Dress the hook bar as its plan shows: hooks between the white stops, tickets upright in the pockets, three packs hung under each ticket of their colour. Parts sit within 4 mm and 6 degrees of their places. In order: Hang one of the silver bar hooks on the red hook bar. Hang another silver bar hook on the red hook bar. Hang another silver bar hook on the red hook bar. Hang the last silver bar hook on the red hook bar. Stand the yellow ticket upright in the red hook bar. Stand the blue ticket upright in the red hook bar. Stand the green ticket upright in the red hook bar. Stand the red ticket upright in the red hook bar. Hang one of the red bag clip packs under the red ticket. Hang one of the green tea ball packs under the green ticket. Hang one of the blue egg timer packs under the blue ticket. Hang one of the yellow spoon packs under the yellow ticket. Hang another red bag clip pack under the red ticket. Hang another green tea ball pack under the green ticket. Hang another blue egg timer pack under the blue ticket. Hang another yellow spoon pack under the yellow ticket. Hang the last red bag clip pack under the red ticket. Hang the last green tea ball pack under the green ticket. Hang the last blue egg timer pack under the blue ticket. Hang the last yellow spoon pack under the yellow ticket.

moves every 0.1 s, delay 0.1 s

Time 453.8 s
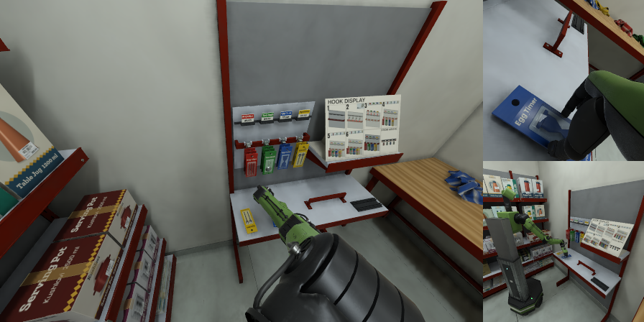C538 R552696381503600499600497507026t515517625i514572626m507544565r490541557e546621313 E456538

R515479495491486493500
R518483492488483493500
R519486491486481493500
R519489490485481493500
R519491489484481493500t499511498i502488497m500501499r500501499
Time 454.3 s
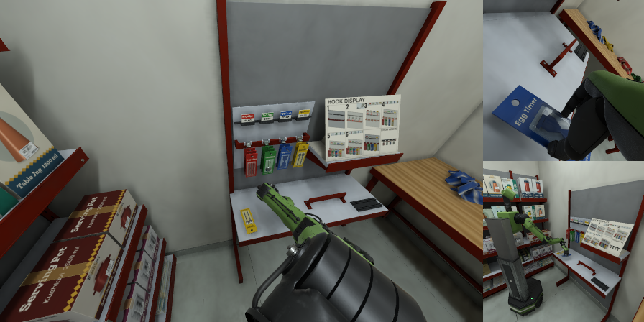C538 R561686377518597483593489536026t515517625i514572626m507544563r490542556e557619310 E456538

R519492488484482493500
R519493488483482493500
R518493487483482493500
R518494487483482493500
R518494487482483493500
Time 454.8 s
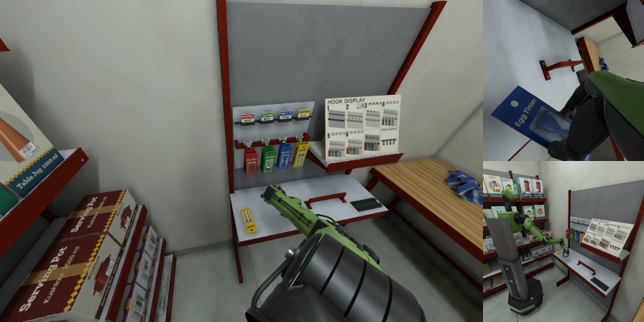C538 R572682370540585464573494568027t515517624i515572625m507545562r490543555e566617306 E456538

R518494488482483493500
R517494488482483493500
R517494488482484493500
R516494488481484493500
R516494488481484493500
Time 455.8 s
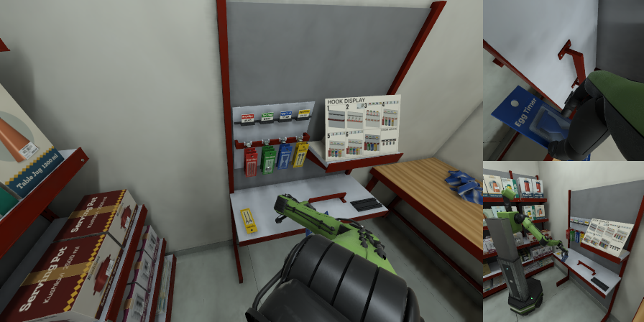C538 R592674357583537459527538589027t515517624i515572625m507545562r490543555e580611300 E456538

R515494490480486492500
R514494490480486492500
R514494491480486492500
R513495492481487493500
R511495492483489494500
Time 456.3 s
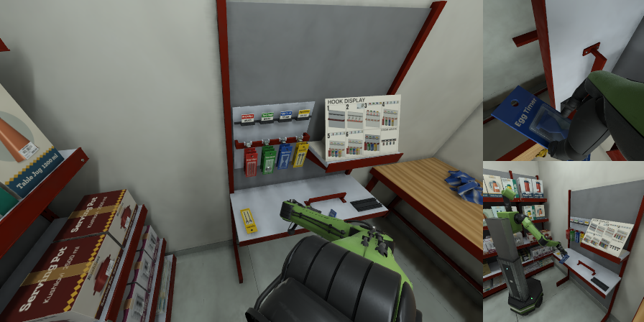C538 R601669353597509476512568572026t515517624i515573625m507545562r490543555e585607297 E456538

R508496494487491495500
R506497496490494496500
R503498498495497498500
R501499499498499499500
hold
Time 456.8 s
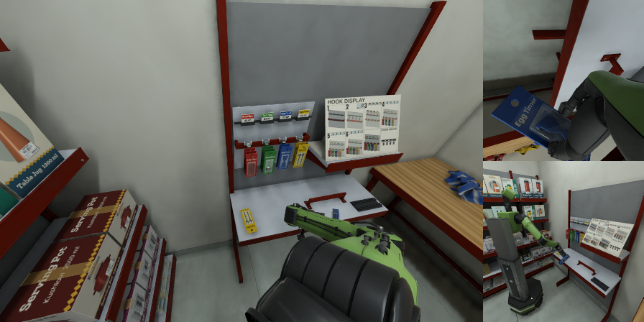C538 R604668351599500485509578562026t515517624i515573625m507545562r490543555e587606296 E456538

hold
B500500501
B500500507
B500500518
B500500532
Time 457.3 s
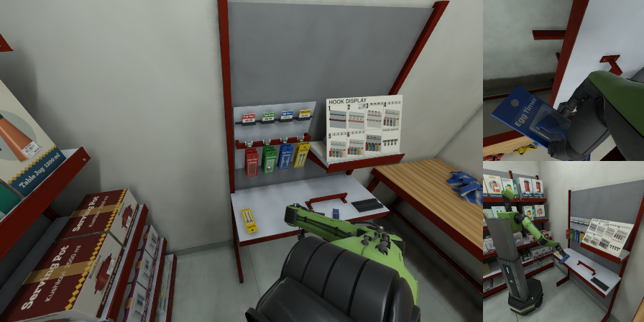C538 R603668351599500485509578562026t515517624i515573625m507545562r490543555e586606296 E456538

B500500544
R498500501 B500500554
B500500563
R499499500 B500500570
R499499500 B500500575
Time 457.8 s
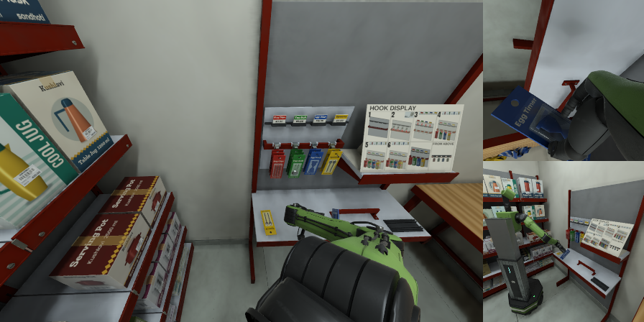C538 R603668351599500485509578562026t515517624i515573625m507545562r490543555e586606296 E456538

B500500578
B500500578
R499500500500499500500 B500500576
B500500571
B500500565
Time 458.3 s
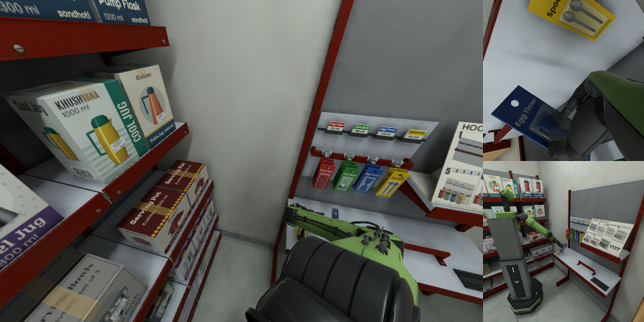C538 R603668351599501485509578562026t515517624i515573625m507545562r490543555e587606296 E456538

B500500557
R501500499 B500500547
B500500535
B500500523
R501500499 B500500511
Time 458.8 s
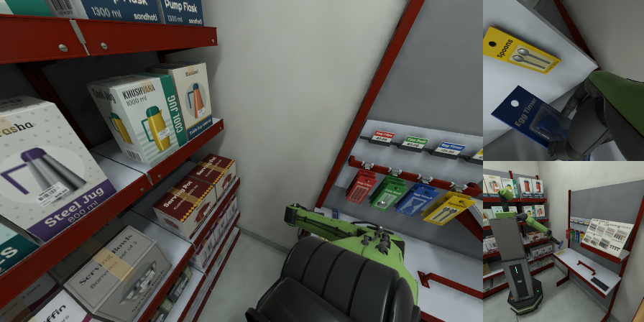C538 R603668351599501485509578562026t515517624i515573625m507545562r490543555e587606296 E456538

B495500504
R501500499 B484500503
B471500507
R503499497501501500500 B460500511
B451499514
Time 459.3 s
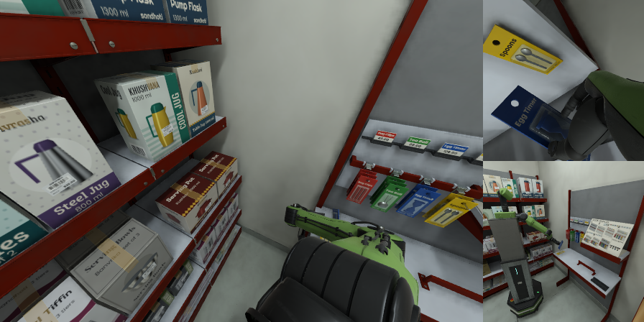C538 R604668351599500485509578562026t515517624i515573625m507545562r490543555e587606295 E456538

B443499516
B438499517
B434499518
B434499519
B435499518
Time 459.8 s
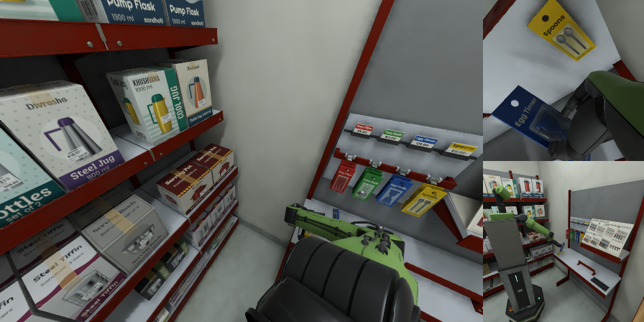C538 R604668351599500484509578562026t515517624i515573625m507545562r490543555e587606296 E456538

R499500500 B440499517
B447499515
B456499512
B466500509
B478500505
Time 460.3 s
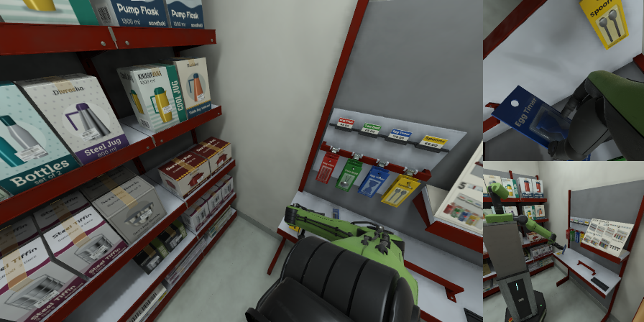C538 R603668351599501485509578562026t515517624i515573625m507545562r490543555e586606297 E456538

B490500503
hold
hold
hold
hold
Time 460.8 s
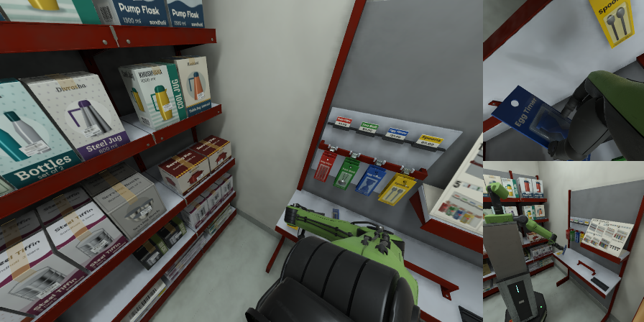C538 R604668351599500485509578562026t515517624i515573625m507545562r490543555e587606296 E456538

hold
R502499500498498499500
R504498501494496498500
R508495501489493495500
R512493501485490493500
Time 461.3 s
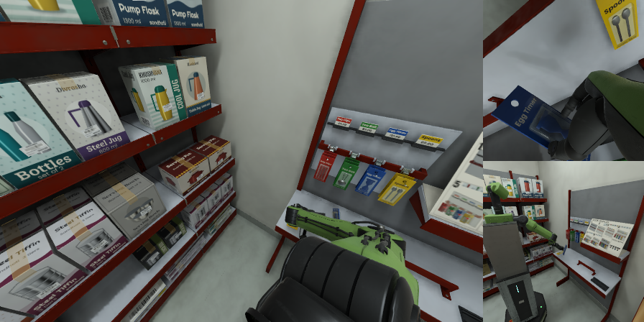C538 R606667351599496490509583556026t515517624i515573625m507545562r490543555e588605296 E456538

R515492502483487492500
R515492502481487492500
R514491503481487491500
R514491503480488490500
R514490503480488490500t499510499i502487498
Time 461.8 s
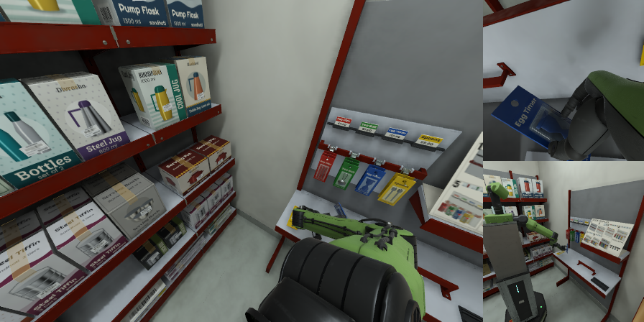C538 R613662354597481518514595527026t515517624i515573625m507545562r490543555e592600296 E456538

R514490502480489490500
R513490502480489489500
R513490503480490489500
R512489503480490489500
R512489502480490488500
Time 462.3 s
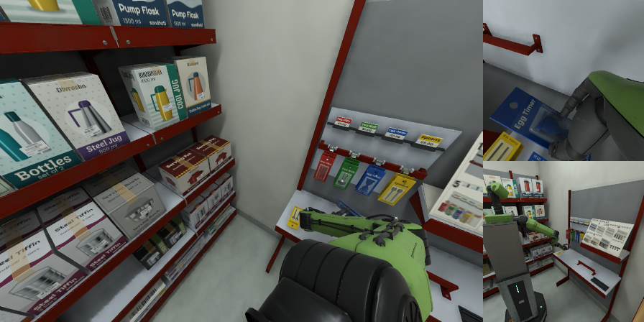C538 R620656357586474545531595495027t514517624i516572626m507545562r490543555e595595296 E456538

R511488502480491488500
R511488503480492487500
R511488502480493487500
R511487502480493486500t501511498i501488497
R511486502480494486500
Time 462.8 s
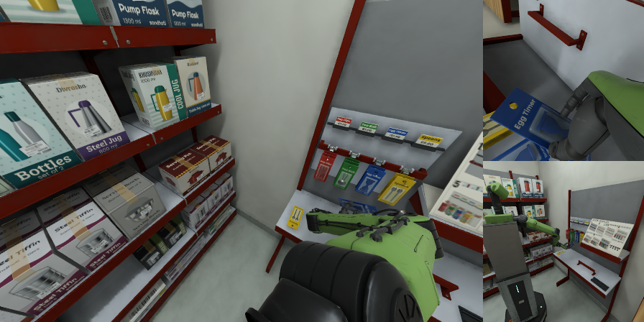C538 R626650359570477568557575467027t514517624i515572626m507545562r490543555e597589297 E456538

R510485501480495485500
R510484501481496485500
R510484501481497485500
R510483501481498484500
R509482501481498483500
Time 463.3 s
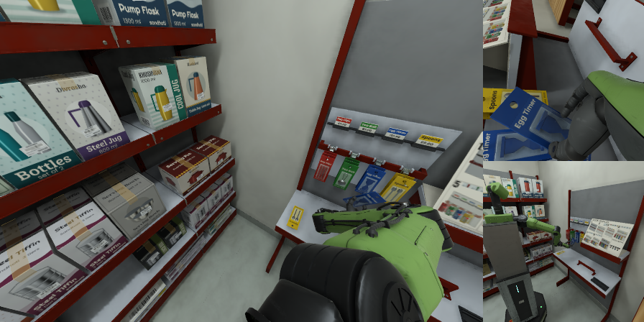C538 R631642360559486579577540450027t514517624i515572626m507545562r490543555e598584299 E456538

R508481501482499483500
R507480502483500483500t502511499
R506481502485501484500
R505482503487501486500
R503486503490501489500
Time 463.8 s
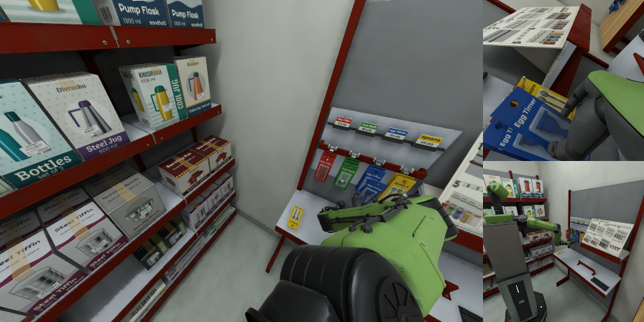C538 R634633362557492582582504444027t515517624i515572626m507545562r490543555e598579302 E456538

R502490503493500493500
R501494502497500496500
hold
hold
hold
R502500503
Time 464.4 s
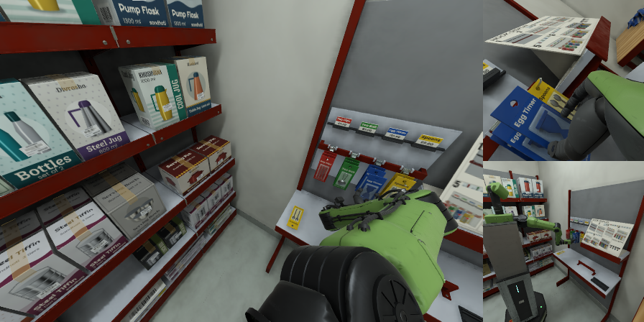C538 R635631363556494582582495443027t515517624i515572626m507545562r490543555e598578303 E456538

R504501508500501501500
R505501510499501501500
R506501510499500501500
R506501509499500501500
R504501508500500502500
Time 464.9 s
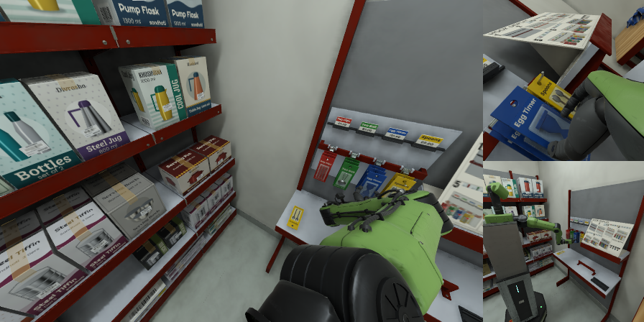C538 R638631368557496582582496442027t515517624i515572626m507545562r490543555e597579304 E456538

R503502506500500502500
R502502505499500502500
hold
R500501501
R500500500
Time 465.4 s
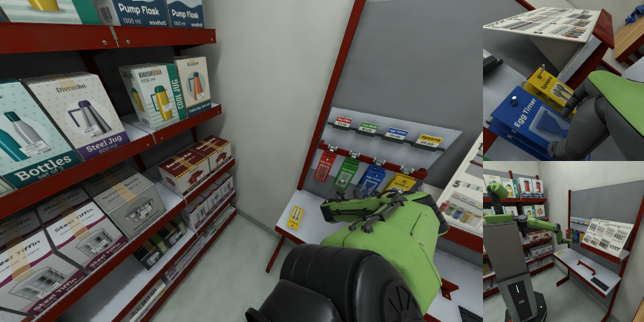C538 R639632370558498582582497442027t515517624i515572626m507545562r490543555e597580304 E456538

hold
hold
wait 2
R500500500
R500501500
R499502500500500501500
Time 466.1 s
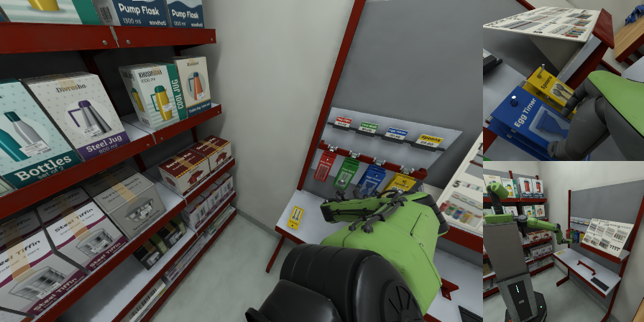C538 R639632370557498582582497442027t515517624i515572626m507545562r490543555e597580304 E456538

hold
R499501499t500508499i501491498
Rt500503500i500497500
Rt500499500i500501500
Rt500498500i500502500
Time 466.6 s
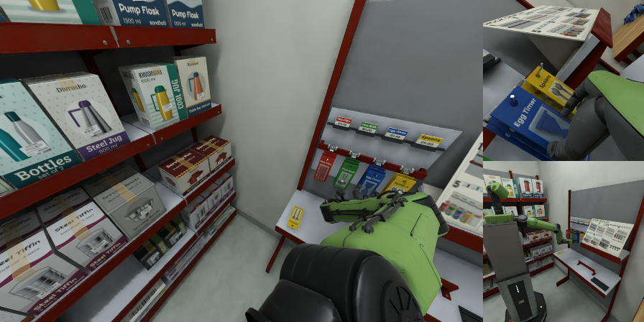C538 R638633370558499582582498442027t515516625i515572626m507545562r490543555e597580304 E456538

Rt500497500i500504500
Rt500496500i500504500
Rt500498500i500505500m500499503r500499503
Rt500501500m500499506r500499505
Rt500499500i500505500r500499505
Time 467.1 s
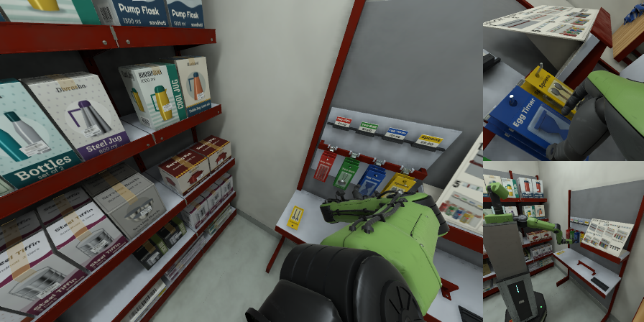C538 R638633370557499582582498442034t515513625i515578626m507544564r490542557e597580304 E456538

R497500496t500496500i500506500m500500506r500499505
R493500491500500499500m500500506r500499505
R488500484501500498500r500499504
R485501479502500499500m500500503r500499503
R483505479506498503500
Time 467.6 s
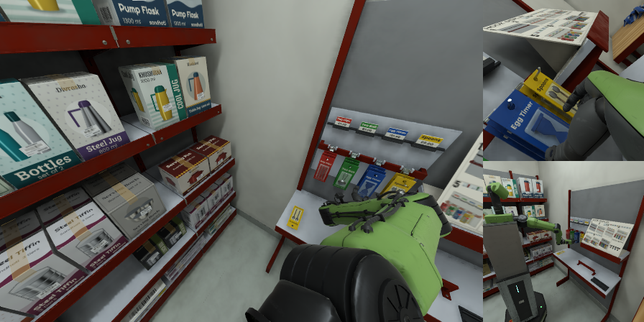C538 R635633365557497582582497443040t515509625i515584626m507544573r490541565e598579302 E456538

R482509483510497509500
R485513491514496514500
R488516498516496517500
R491518503516496519500
R492520507517497520500
